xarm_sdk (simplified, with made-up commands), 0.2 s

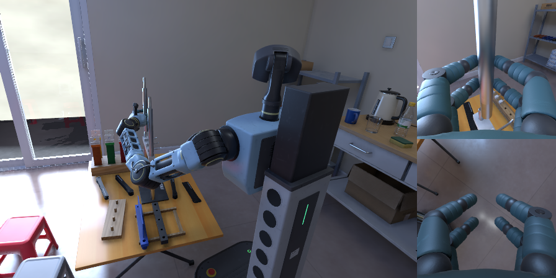R 499 -373 697, 40 17 -90, 39 -92 0, 24, tips 19 -20 131, 19 20 131, -19 20 131, -19 -20 131. L 707 202 868, 73 -69 -2, -69 -72 -2, 15, tips 19 15 129, 19 -16 130, -19 -16 130, -19 16 130. Base. Camera -504 652 1303, 74 -53 -40, -56 -83 6
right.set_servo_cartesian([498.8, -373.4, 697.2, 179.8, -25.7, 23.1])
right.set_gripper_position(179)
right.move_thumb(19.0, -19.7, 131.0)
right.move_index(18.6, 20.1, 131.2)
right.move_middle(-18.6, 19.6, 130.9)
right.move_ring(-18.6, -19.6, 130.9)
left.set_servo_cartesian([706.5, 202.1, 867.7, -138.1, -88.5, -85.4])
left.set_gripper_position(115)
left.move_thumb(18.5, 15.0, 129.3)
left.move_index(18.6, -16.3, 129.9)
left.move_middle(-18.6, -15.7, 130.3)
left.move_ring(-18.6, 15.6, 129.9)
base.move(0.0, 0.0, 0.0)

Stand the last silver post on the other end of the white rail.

right.set_servo_cartesian([498.8, -373.3, 697.2, 179.8, -25.8, 23.1])
right.set_gripper_position(181)
right.move_thumb(19.0, -19.8, 130.2)
right.move_index(18.6, 20.1, 131.3)
right.move_middle(-18.6, 19.5, 130.8)
right.move_ring(-18.6, -19.8, 130.9)
left.set_servo_cartesian([727.6, 199.0, 865.4, -148.0, -88.1, -75.3])
left.set_gripper_position(1)
left.move_thumb(18.5, -5.1, 120.2)
left.move_index(18.6, 15.7, 111.0)
left.move_middle(-18.6, 18.3, 109.4)
left.move_ring(-18.6, -16.3, 111.2)
base.move(0.0, 0.1, 0.0)
